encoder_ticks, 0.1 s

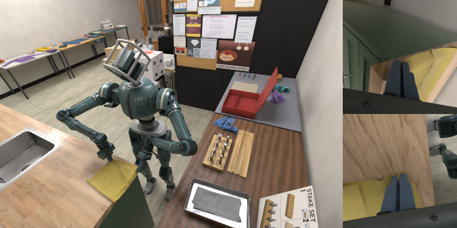R joints 77 42 -108 123 67 -73 3, 327 -141 74, 0 0 -100, -99 14 0, 3. L joints 65 39 -123 133 -6 -78 19, 332 93 64, 66 -22 -72, 71 -10 69, 2. Torso joints 507. Base. Camera 847 568 1005, -74 -30 -61, -33 94 -7
2929,2531,820,3446,2810,1213,2087,3,2782,2490,651,3566,1984,1157,2268,2,507,0,0,2048

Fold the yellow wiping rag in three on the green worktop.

2929,2532,820,3444,2814,1212,2086,5,2787,2492,654,3571,1993,1158,2265,4,507,0,0,2048
